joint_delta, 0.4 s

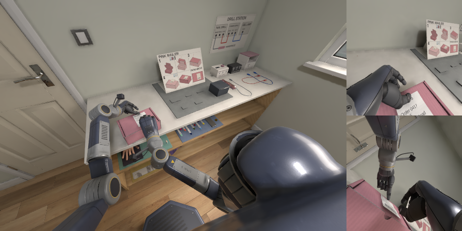R joints -89 -8 56 107 -76 -44 68, 534 -124 120, 82 -21 -54, 55 2 83, 0, tips 15 36 123, 16 56 124, 6 43 73, -10 40 65, -21 39 58. L joints -24 54 13 49 23 -59 15, 663 -119 95, -9 -67 -74, -99 13 0, 13, tips 15 -27 124, 15 -67 125, 7 -43 75, -10 -40 66, -22 -39 60. Torso joints 510. Base. Head -31 46. Camera 100 -42 592, 60 -36 -72, -51 -86 0

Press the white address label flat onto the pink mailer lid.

R484516650536871652226504t500497501i500505501m500500502r500500502l500500501 L500498500495499506496498t496498499i500500500m500500500r500501500l500501499 B500500500
